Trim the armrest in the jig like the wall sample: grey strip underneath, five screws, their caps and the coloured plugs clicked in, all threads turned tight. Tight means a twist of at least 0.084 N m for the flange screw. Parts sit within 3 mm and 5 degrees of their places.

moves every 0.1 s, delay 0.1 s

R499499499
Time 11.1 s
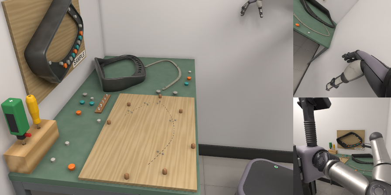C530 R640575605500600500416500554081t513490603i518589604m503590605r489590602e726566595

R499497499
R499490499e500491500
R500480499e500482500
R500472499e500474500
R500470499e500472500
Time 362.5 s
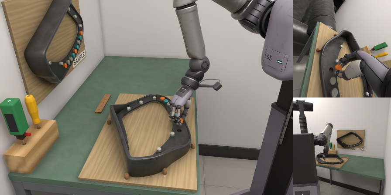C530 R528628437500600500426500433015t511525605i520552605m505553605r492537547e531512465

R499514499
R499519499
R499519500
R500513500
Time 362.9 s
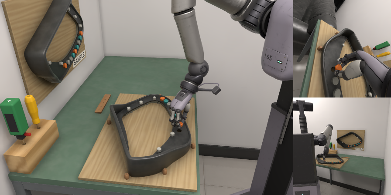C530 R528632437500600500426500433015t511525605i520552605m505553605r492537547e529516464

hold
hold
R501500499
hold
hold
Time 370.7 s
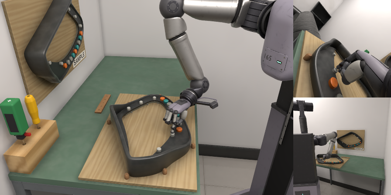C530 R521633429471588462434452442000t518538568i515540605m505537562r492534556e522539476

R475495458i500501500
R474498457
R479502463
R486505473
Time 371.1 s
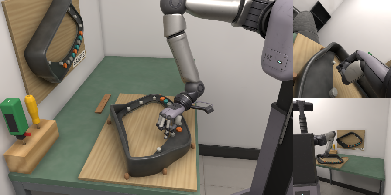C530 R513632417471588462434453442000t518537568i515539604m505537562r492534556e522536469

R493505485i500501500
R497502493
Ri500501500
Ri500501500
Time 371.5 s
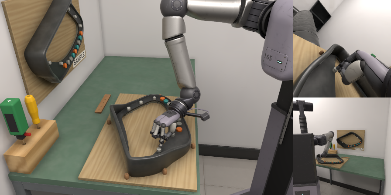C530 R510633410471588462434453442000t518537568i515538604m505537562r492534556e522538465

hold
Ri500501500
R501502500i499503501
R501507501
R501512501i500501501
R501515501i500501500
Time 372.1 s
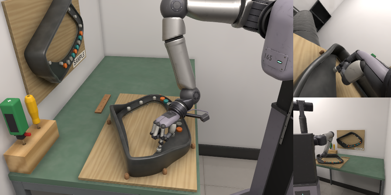C530 R509635410471588462434453442000t518537568i515539604m505537562r492534556e522538465

R501514501i500501500
R500514500
R499507499
R498497498
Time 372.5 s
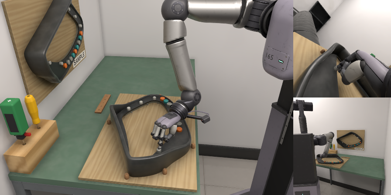C530 R510635411469587460434451443000t518537568i514543605m505537562r492534556e522541465

R495491503
R491489513i500497499
R486489529i500496499
R481493546i500497499
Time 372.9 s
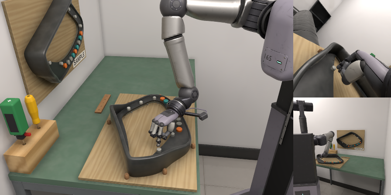C530 R508633413471588462434453442000t518537568i514540604m505537562r492534556e522538466

R476496557i500499500e504488541
R473498562i500501500e506491543
R472498564i500501500
R473499564i500501500
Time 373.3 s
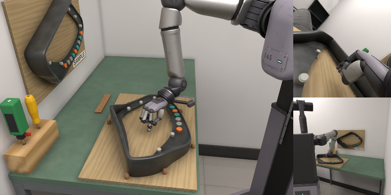C530 R499632432471588462434452442000t518537568i515538604m505537562r492534556e523533478

R473498564
R473499564i500501500
R473499563
R473500563
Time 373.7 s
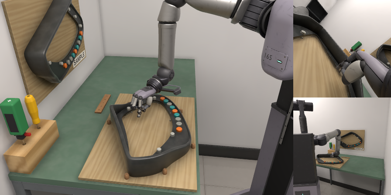C530 R490631453471588461434452442000t517537568i515538604m505537562r492534556e526532490

R476502555i500501500
R482505543
R489506528
hold
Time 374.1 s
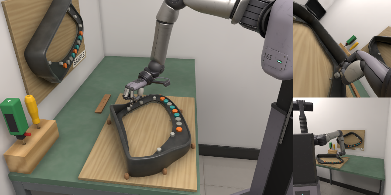C530 R482632471471588461434453442000t517537568i515537604m505537562r492534556e528535496

Ri500501500
R500500500
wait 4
R500499499
hold
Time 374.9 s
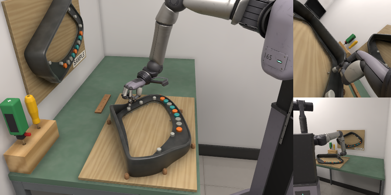C530 R481633474471588462434453442000t517537568i515537604m505537562r492534556e528537497

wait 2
R501504499
R501509499
R501513500
R501513501
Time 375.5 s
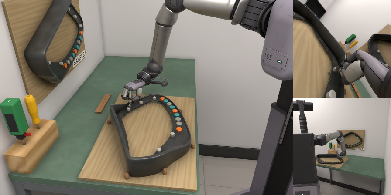C530 R481635473471588462434452442000t517537568i515537604m505537562r492534556e528538497

R501514500
R501511500i499501500
R500503499i499501500
R500494500
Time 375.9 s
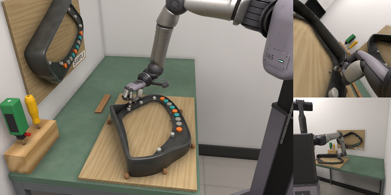C530 R481635473469587461434451443000t517537568i515539604m505537562r492534556e528540497

R503490504i499501500
R511488510
R523489520i500501500
R532493528
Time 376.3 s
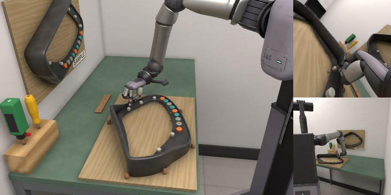C530 R482633475471588462434453442000t517537568i515538604m505537562r492534556e528536497

R531500529
R524505523i500501500
R514505513i500501500
R507503505i500502501
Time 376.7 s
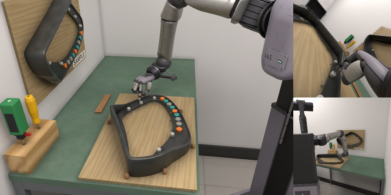C530 R491632484471588462434452442000t517537568i515538604m505537562r492534556e531535502

hold
Ri500501501
Ri499501500
hold
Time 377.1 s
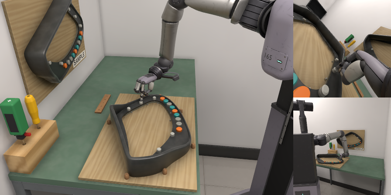C530 R493633485471588462434453442000t518537568i515539604m505537562r492534556e531535503

R500502500
R501507501e502507505
R501511501i500499500
R501514501
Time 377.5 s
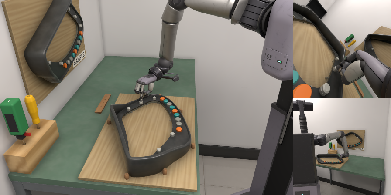C530 R493635486471587462434452442000t518537568i514540604m505537562r492534556e531536504

R501515501i500499500
R500514500i500499500
R498507499
R498498498
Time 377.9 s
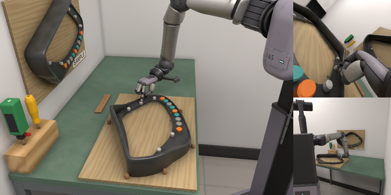C530 R494635486469587461434451443000t518537568i514543605m505537562r492534556e532539505

R501491499
R507489503i500497499
R519489510
R533491518i500501500
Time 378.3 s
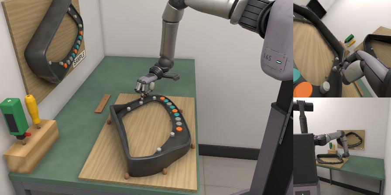C530 R494633487471588462434453442000t518537568i515539604m505537562r492534556e532536505

R538497522i500501500
R533503519
R522506513
R512504506i500501500
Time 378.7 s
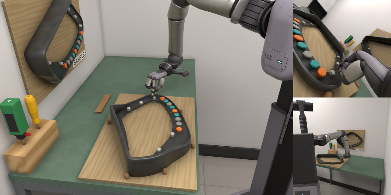C530 R505633494471588462434452442000t518537568i515538604m505537562r492534556e535534508

hold
Ri500501500
Ri500501500
hold
R500500499i499503501
R500505499
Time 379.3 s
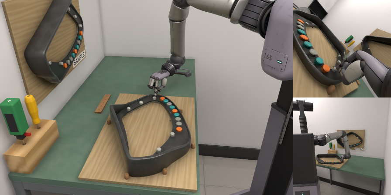C530 R507633495471588462434453442000t517537568i515538604m505537562r492534556e535535510

R500510500i500501501
R501513501i500501500
R501513501i500501500
R501514500
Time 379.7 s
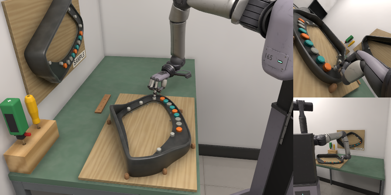C530 R508635495470587461434451442000t518537568i514542605m505537562r492534556e536537510

R500511500i501495498
R498502498i501495499
R498493497i501494498
R505490495i501493498
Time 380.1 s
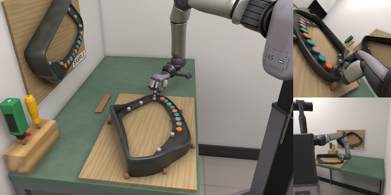C530 R508635495470587461434451443000t518537568i514544606m505537562r492534556e536538511

R515491495i500496499e503489501
R524495494
R526500495i500501500
R519502496
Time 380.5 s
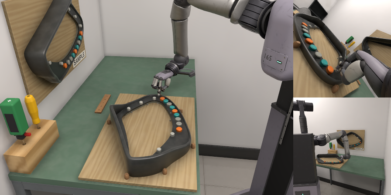C530 R513633494471588462434453442000t518537568i515539604m505537562r492534556e536535510

hold
hold
R501500499i500501500
hold
hold
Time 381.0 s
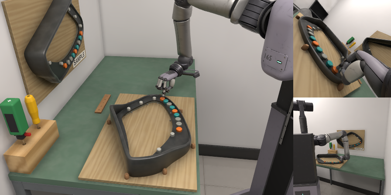C530 R516634493471588462434453442000t517537568i515538604m505537562r492534556e537535512

R501505500i500501500
R501510500
R501514500
R501514501
R501514500
